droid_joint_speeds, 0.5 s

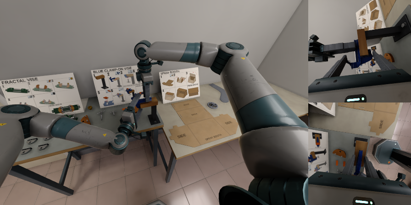R joints 104 29 -95 95 102 -91 155, 624 -129 1110, 0 0 -100, -100 0 0, 36. L joints 85 18 -117 128 -24 -85 -160, 610 -82 1088, 87 -50 0, 0 0 -100, 103. Torso joints 749. Base. Camera 138 -26 1484, 73 -23 -64, -30 -96 0

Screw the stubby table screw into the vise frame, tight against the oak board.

[0.01, 0.00, -0.03, 0.00, 0.01, 0.02, 0.00, 1.00, 0.00, 0.00, 0.00, 0.00, 0.00, 0.00, 0.00, 0.28, 0.000, 0.000, 0.000, 0.000]
